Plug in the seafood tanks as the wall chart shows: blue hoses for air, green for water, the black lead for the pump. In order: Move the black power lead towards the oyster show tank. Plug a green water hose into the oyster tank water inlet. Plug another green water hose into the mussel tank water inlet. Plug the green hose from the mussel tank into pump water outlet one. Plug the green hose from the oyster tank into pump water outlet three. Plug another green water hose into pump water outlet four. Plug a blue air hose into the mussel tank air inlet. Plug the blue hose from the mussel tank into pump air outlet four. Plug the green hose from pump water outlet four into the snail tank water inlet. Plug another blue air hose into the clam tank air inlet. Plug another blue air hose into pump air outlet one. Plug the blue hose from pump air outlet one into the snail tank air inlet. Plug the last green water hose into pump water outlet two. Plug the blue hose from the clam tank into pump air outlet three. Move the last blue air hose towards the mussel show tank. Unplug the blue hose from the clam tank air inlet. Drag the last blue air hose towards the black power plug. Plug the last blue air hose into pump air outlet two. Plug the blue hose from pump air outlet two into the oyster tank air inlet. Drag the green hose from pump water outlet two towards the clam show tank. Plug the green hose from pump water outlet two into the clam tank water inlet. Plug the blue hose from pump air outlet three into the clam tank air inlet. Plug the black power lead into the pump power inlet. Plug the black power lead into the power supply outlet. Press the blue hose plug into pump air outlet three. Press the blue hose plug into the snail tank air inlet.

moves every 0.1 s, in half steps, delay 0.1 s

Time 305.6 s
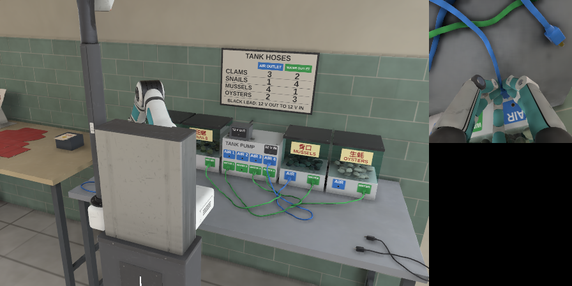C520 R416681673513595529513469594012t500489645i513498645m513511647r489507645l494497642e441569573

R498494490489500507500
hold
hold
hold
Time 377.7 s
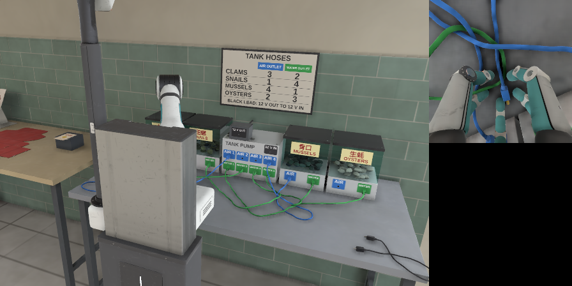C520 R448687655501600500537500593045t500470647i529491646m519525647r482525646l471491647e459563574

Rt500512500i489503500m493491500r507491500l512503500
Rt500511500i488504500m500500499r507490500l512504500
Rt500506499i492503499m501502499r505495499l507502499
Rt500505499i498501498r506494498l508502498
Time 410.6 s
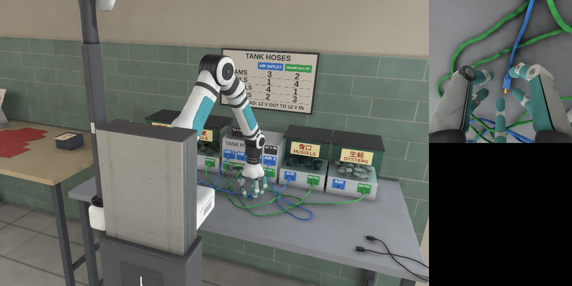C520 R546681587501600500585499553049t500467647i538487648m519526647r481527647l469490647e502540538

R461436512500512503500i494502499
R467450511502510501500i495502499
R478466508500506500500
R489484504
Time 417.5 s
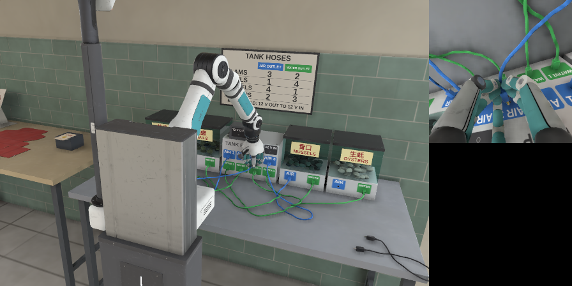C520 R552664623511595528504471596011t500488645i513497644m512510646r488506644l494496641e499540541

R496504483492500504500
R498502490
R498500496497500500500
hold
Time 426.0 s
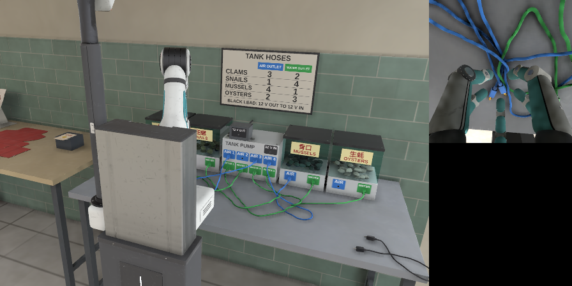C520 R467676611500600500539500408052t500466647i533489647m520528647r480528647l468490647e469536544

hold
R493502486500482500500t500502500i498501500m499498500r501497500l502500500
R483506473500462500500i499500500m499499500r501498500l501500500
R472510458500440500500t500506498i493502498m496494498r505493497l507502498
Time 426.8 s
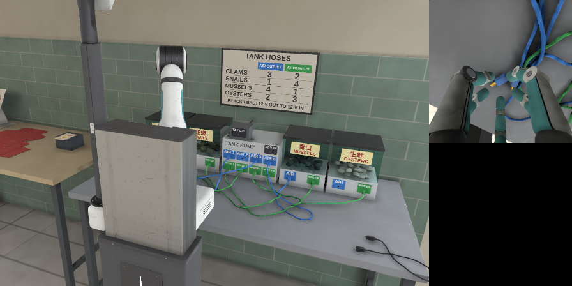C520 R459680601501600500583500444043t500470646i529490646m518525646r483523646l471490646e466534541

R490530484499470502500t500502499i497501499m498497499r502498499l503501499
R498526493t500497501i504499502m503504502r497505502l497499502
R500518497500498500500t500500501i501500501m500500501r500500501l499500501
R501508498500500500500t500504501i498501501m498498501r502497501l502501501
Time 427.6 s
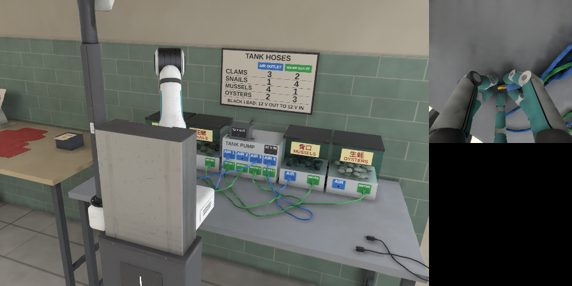C520 R456687596500600500595500470024t500481647i521492647m512518647r489515647l480494647e464536545

Rt500505500r503496500l505502500
Rt500501499i496503498m499495498r501498499l502501499
Rt500506497i487506495m493488495r506492495l507503495
Rt500511493i478509489m488481489r510486489l515505489
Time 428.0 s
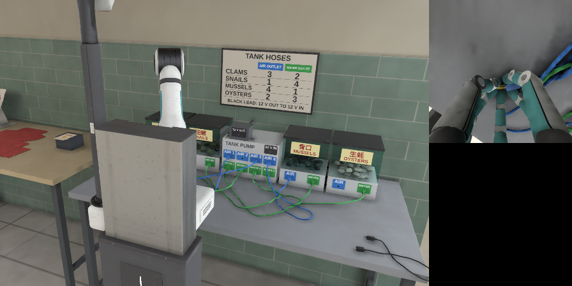C520 R456687596500600500595500470015t500487646i520492647m511517647r493510646l487496646e464536545

Rt500514491i476510485m486478485r512483486l520506486
Rt500510493i479511487m489480486r509487489
Rt500508495i482512488m491480487r507488491l517506488
Ri482513488l516506489
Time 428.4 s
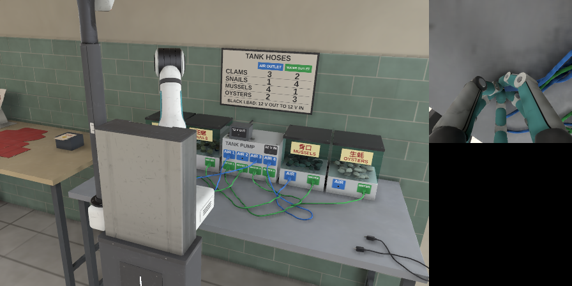C520 R456687596500600500595500470002t500494642i513491645m505514645r497505643l490496644e464537545

Rt500506497m492480487
Rt500507496
Ri483514487
Rr506488490
R500496494
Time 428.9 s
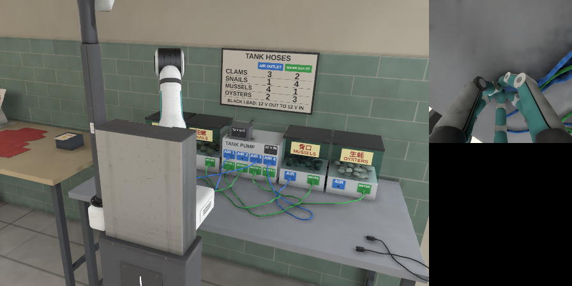C520 R456687596500600500595500470002t500494642i513491645m505514645r497505643l489497644e464537545

R498488493i483515487m493479487
R498478490500500500500t500505497i486514490m495481489r504490493l514504491
R499468486500496500500t500502499i489513492m497484492r502492496l511503494
R506456484500484500500
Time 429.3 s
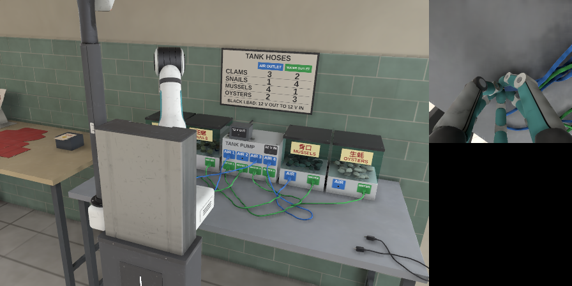C520 R456685595500600499595500470002t500494642i513491645m506514646r497506643l489497644e464535543

R515448482500472500500i489514491m496483490r504493494l511503493
R531440479500454500500t500503498
R544436479500438500500t500504497i486515489m495481489r506491493l513504491
R558438481500428500500t500506496i484516488m495479488r507490492l515505490
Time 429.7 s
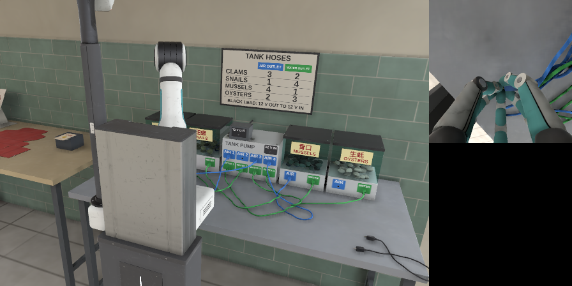C520 R459674592500600500600500491003t500493643i514491646m506514646r497505643l489497644e467530531

R568440481500422500500t500507495i483516486m494477486r508488490l517505488
R578442479498422499500
R586442475498426499500i483517486r507488490
R594446475500436500500
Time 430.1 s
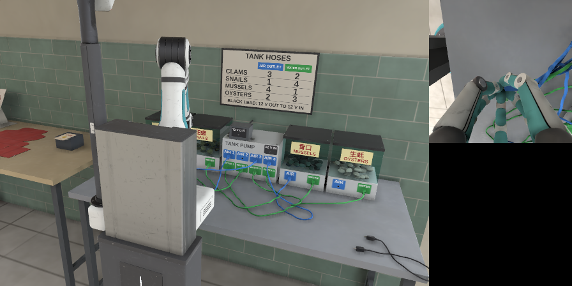C520 R473661587500600500589500546002t500494642i513491646m506514646r497505642l489497644e471526515

R600450474500446500500
R604452472498454499500m495477486r507487490
R605454471500458497500i483518486
R607456472500460497500
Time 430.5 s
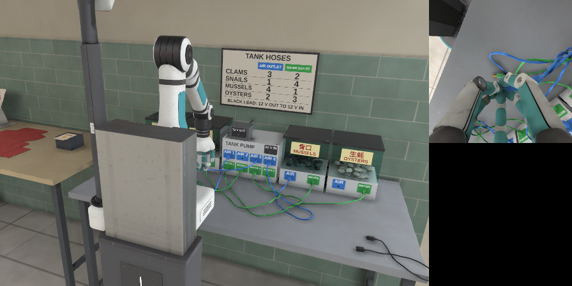C520 R494650581499600500562501579002t500494642i513491646m506514646r497505642l489497644e471525504

R607458472500462497500
R610460472500466497500i484518486r506487490
R609462469500472497500
R609466466501478496500m496476486
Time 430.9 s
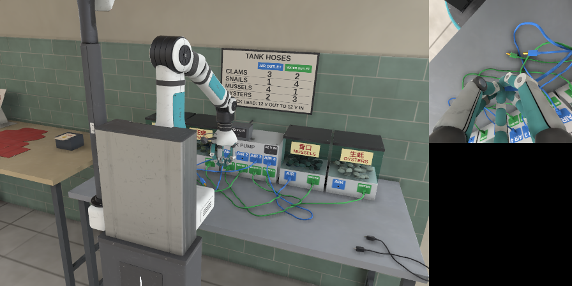C520 R517641575500600501537500593002t500494642i514492646m506514646r497505642l489497644e470525502

R609470466502484494500i484519486
R609474466502490494500r506486490
R610476465501494496500
R610476465501496496500
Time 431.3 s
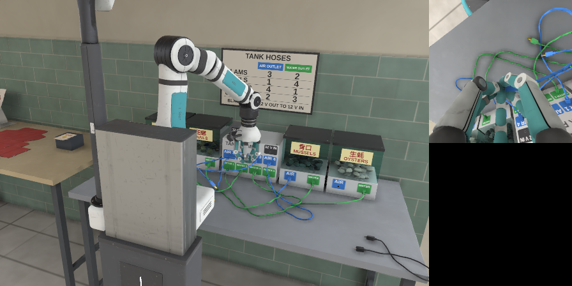C520 R541634568502600502525497597002t500494642i514492646m506514646r497505642l489497644e473525505

R609476463501496496500m497476486
R609474463500496494500
R609476463500496494500
R609476463500496494500
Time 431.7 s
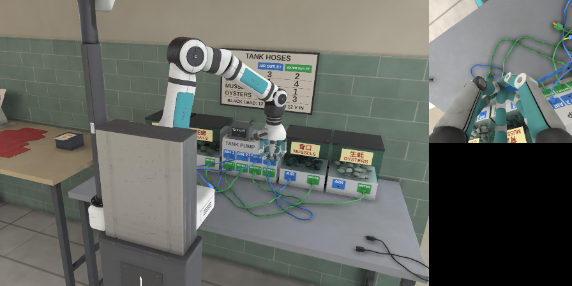C520 R565629560504600503521496598002t500494642i514492646m506514646r497505642l489497644e482526509

R608476465500496494500i484520487r505486490
R608476465500496494500m497475486
R608476465501496496500i484520486
R606476464501496496500m498475486
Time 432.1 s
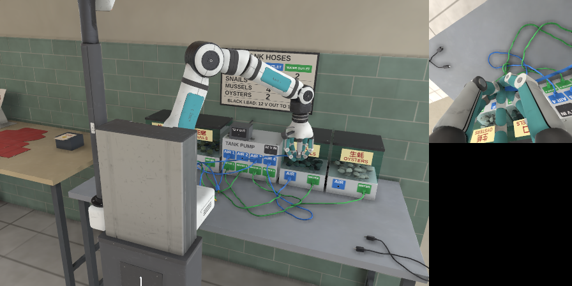C520 R589624553507600503518496598002t500494642i514492646m506514646r498505642l489497644e495530513

R602478465500496494500
R588480469500496494500
R572482474r504486490
R551486480500498497500
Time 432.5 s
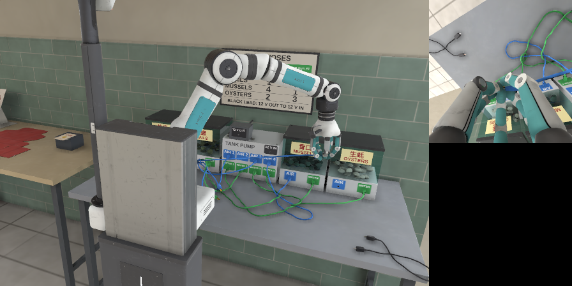C520 R608620547509600504515495599002t500494642i515492646m506515646r498505642l490497644e509535514

R533490489m499474486
R516494493
Rm499474485
hold
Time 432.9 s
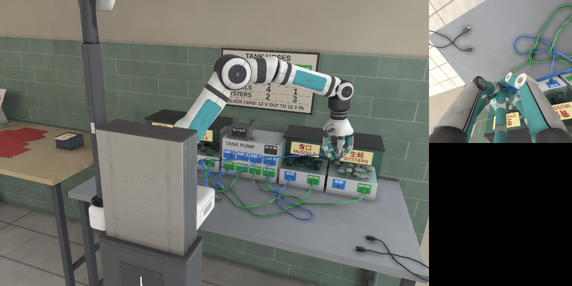C520 R619618543510599504513495599002t500494642i515493646m506515646r498505642l490497644e515539514

Ri483518486m498474486r507489491
hold
Rm498474485
Ri483519485
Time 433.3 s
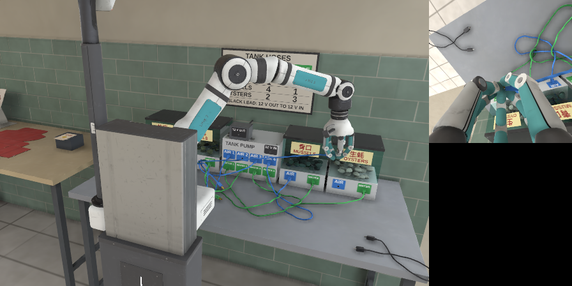C520 R619618543511599504513495599003t500494642i515492646m506515646r498505642l490497644e515539514

hold
hold
Rr504488491
Rr506488491
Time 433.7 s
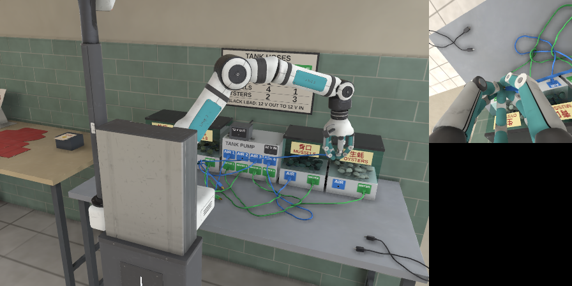C520 R619618543511599503513495599003t500494642i515492646m506515646r498505642l490497644e515539514

Rm499474485r504488491
hold
hold
hold
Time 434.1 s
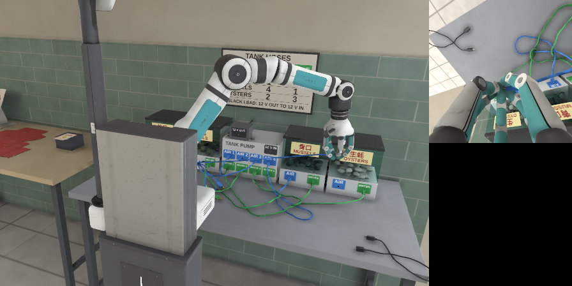C520 R619618543511599504513495599002t500494642i515492646m506515646r498505642l490497644e515539514

Rm498474485r507488491
Rr504488492
hold
Rr506488491
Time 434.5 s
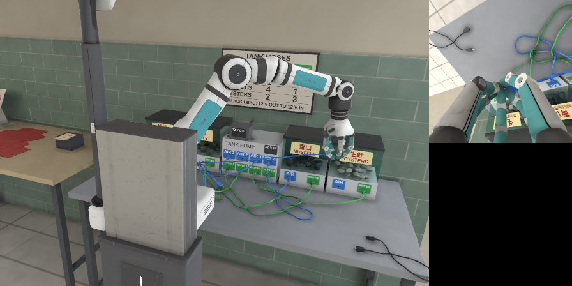C520 R619618543511599504513495599002t500494642i515492646m506515646r498505642l490497644e515539514

hold
hold
hold
Rr504488492
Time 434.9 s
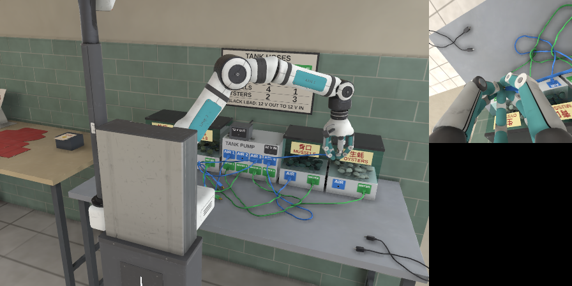C520 R619618543511599504513495599002t500494642i515492646m506515646r498505642l490497644e515539514

Rr506488491
hold
hold
hold
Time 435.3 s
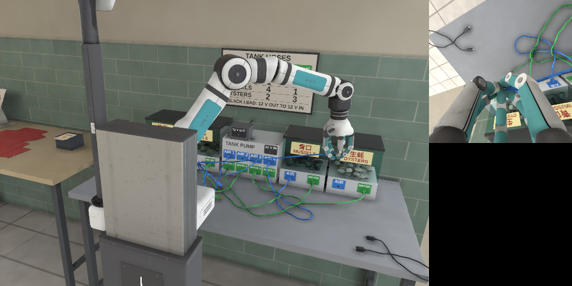C520 R619618543511599504513495599002t500494642i515492646m506515646r498505642l490497644e515539514

hold
hold
hold
hold
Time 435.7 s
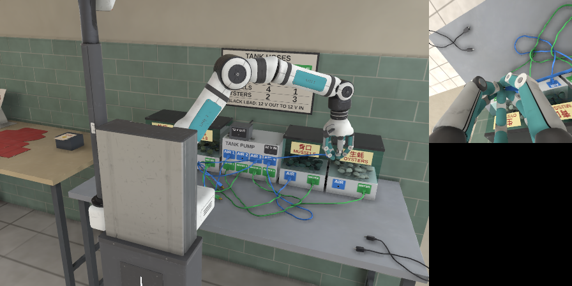C520 R619618543511599504513495599002t500494642i515492646m506515646r498505642l490497644e515539514

hold
hold
Rr504488492
Rr506488491
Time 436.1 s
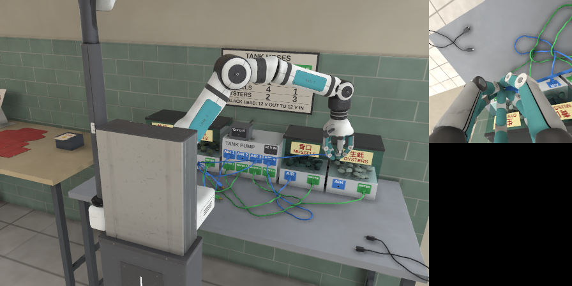C520 R619618543511599504513495599002t500494642i515492646m506515646r498505642l490497644e515538514

hold
hold
Rr504488492
Rr506488491
hold
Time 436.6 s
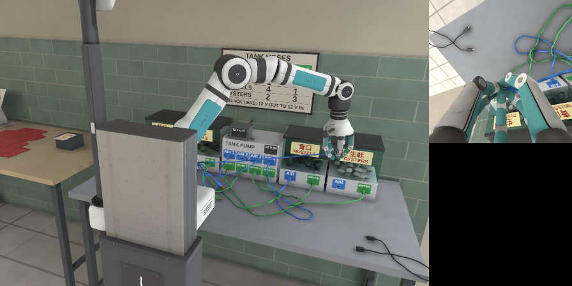C520 R619618543511599504513495599002t500494642i515492646m506515646r498505642l490497644e515538514

hold
hold
hold
hold
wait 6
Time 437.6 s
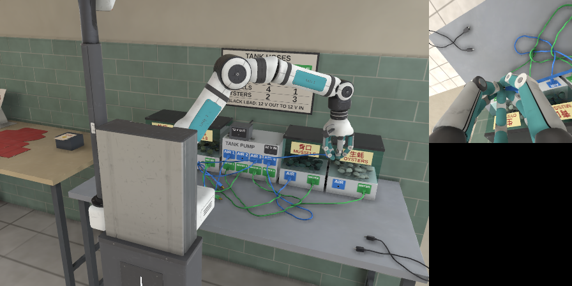C520 R619618543511599504513495599002t500494642i515492646m506515646r498505642l490497644e515538514

hold
hold
hold
hold
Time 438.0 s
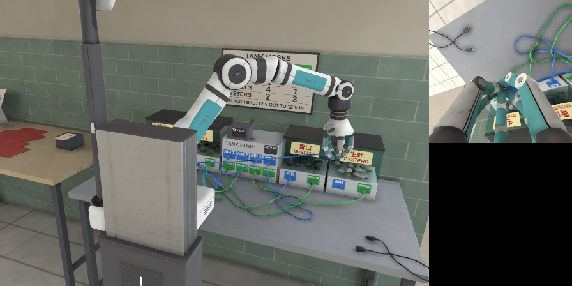C520 R619618543511599504513495599002t500494642i515492646m506515646r498505642l490497644e515538514

Ri483519486r504488492
Rr506488491
hold
hold
hold
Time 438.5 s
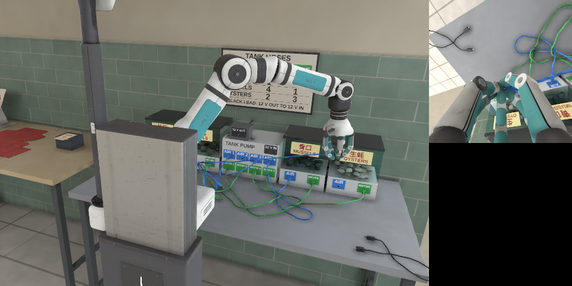C520 R619618543511599504513495599002t500494642i515492646m506515646r498505642l490497644e515538514

hold
hold
hold
hold
hold
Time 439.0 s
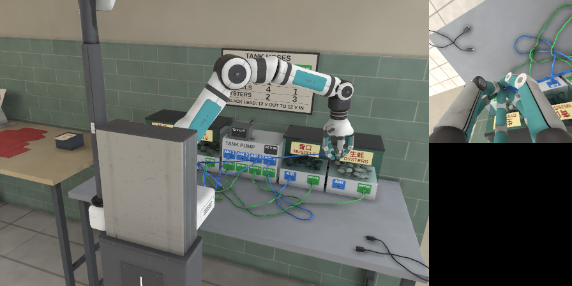C520 R619618543511599504513495599002t500494642i515492646m506515646r498505642l490497644e515538514

hold
hold
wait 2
Rr504488492
Rr506488491
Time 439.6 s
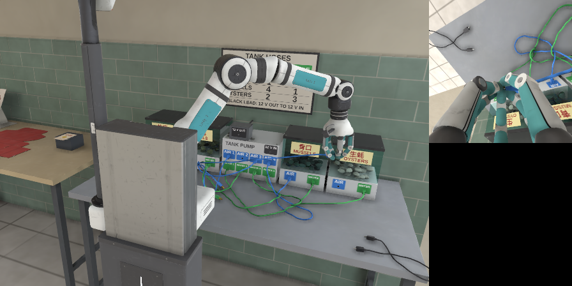C520 R619618543511599504513495599002t500494642i515492646m506515646r498505642l490497644e515538514

hold
hold
hold
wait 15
R505496494500500497500
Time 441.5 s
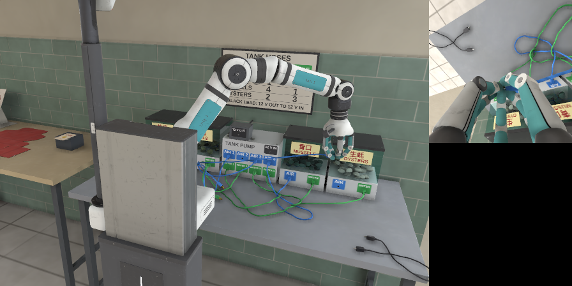C520 R619618543511599504513495599002t500494642i515492646m506515646r498505642l490497644e515538514

R513492487
R524490481501500496500
R532488474502500491500l516504489
R538486470501500490500
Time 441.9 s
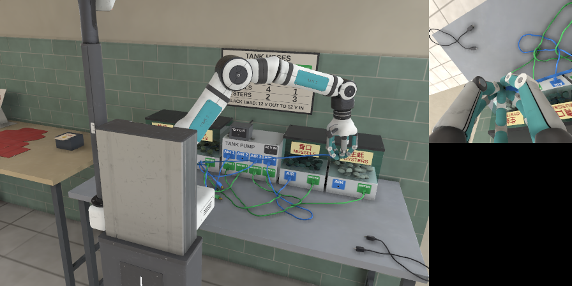C520 R623617541514599504513494599002t500494642i515492646m506515646r499505642l490498644e516539514

R543484468501500490500
R545486468501500490500i480509486m490480486
R545486465502500488500
R545484465502500488500
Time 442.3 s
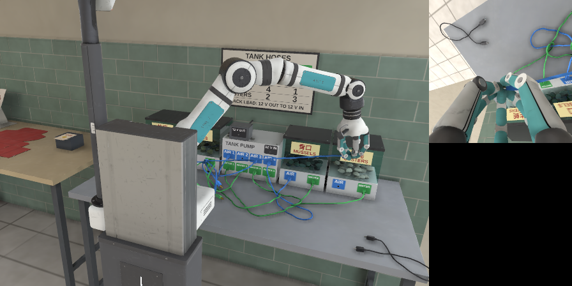C520 R632614534521598504513493599001t500494642i512493645m506514646r499505641l490498644e519541512

R543484468501500490500t500507496i484507489
R538486470501500490500
R537488471501500490500t500494505i502501503m501499501r494506506l498499503
R537486471501500490500t500494503i502501501m500498499r495505504l498499501
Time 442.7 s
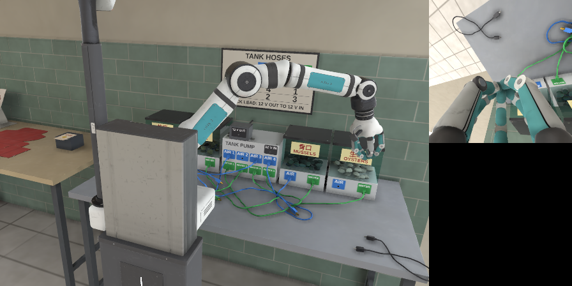C520 R642611527528596505512491599000t500493642i511495644m507512645r499504641l489497644e523543510

R536488473502500491500t500501499i492504495m495490494r501497498l508502495
R527490481501500493500t500498502i498501500m499498500r497504503l502500500
R516492487500500494500t500499501i497501499m498498499r500500501l503501499
R505494494
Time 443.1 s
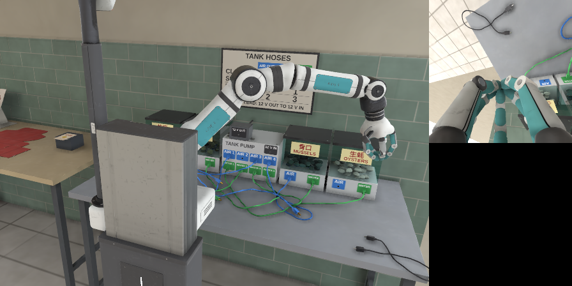C520 R649609522533594506512490599005t500490645i512496646m508510646r495507644l487496646e527546508

R500496497501500498500t500498501i499500500m499500500r498503501l501500500
Rt500499501i498500499m499499499r500501500l502501499
Rt500501500i496501498m498497498r501499499l504502498
Rt500504498i492503496m495494496r504495497l508503496
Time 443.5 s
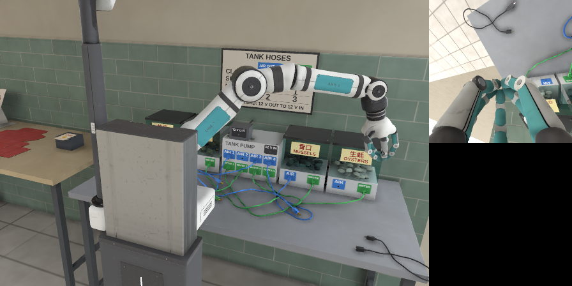C520 R650609522534594506511490599005t500490645i512496646m508510645r494508645l487496646e527546508

Rt500501500i496501498m498498499r502498499l504502498
Rm498498499
R492500501t500498501i499500499m499500500r499501500l501500499
R479502506499498502500t500486502i510497501m506509501r492510502l490497501
R460506516498498506500t500473502i523492501m514520501r484522502l477493501
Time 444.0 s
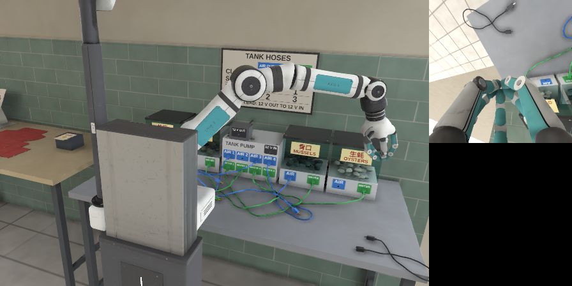C520 R649609522534594506511490599006t500489646i512496646m508510646r494508645l487496646e527546508

R437514528498496509500t500471501i527491501m517523501r482525502l473492501
R416522534497494510500t500480499i521493500l480493500
R399526543496494515500t500491499
R389528548494494516500
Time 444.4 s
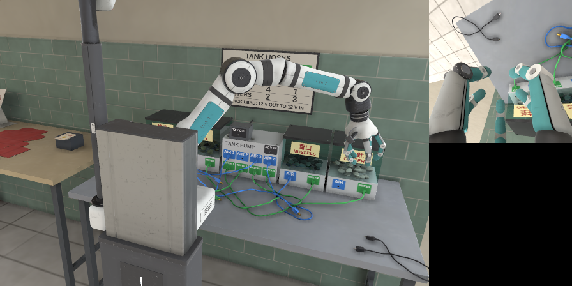C520 R634614529527596505508493599065t500458647i538488647m524532647r477532647l462488647e519540509

R386530548496492517500
R386530548496492517500l499500500
R387528551496492517500
R385526553496492517500
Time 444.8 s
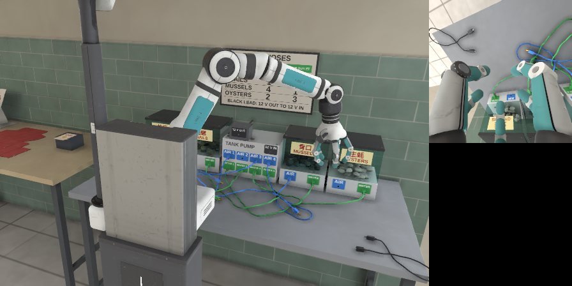C520 R609621540515599503504497600069t500457647i541487646m525534647r475534647l459487647e506533511

R384526557496492517500
R385524560497492516500
R384522564500492513500
R384522564499492510500
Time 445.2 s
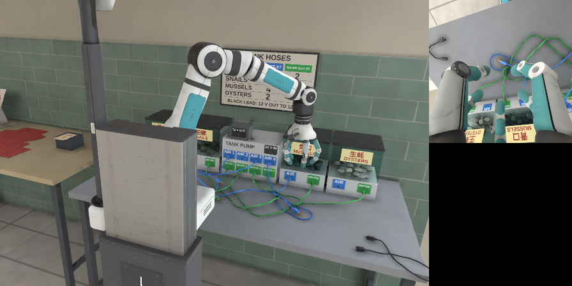C520 R584626553504600500498500600069t500457647i541487646m525534647r475534647l459487647e496530513

R382522566499492507500
R384522567502492504500
R384522567500492503500
R384522564502492501500
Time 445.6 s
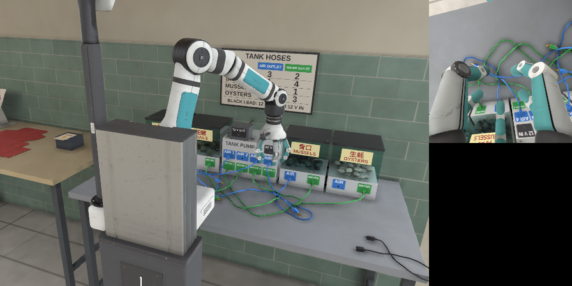C520 R558632567501600500492500600069t500457647i541487646m525534647r475534647l459487647e485527512

R384522564502492501500
R382520566502490501500
R384522567502490501500
R384522567502492501500
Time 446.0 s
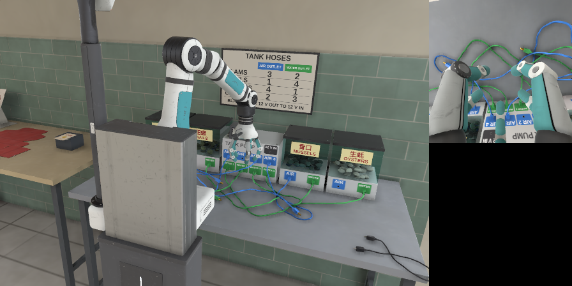C520 R533637582501600499485501599069t500457647i541487646m526534647r475534647l459487647e478526511

R385522566500492503500
R391520568502492504500
R400520570503492503500
R413520570502494501500
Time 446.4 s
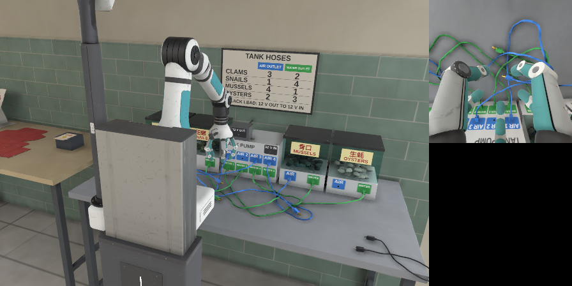C520 R508642597501600499479501598069t500457647i541487646m526534647r475534647l459487647e476526515

R425518570502494501500
R437516572503494503500
R446516574
R452516570502498501500
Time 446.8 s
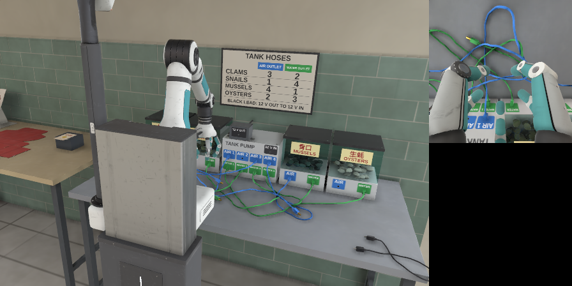C520 R494646610501600500475501597069t500457647i541487646m526534647r475534647l459487647e475529526

R457514561
R466510547
R479504532
R489502517
